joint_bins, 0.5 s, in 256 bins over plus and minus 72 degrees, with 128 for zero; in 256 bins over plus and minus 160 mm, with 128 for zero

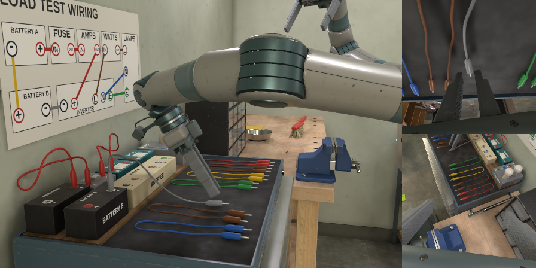R joints 117 66 -46 108 -49 105 -171, 391 -315 428, 33 55 -76, 86 -51 0, 128. L joints 106 38 -112 82 -53 100 51, 568 262 42, -50 -8 -86, 18 -98 -1, 21. Torso joints 677. Base. Camera 362 1097 344, 26 -94 -20, -96 -27 -1

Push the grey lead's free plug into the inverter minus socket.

128 128 128 128 128 128 128 255 125 128 128 128 126 126 128 42 128 128 128 128
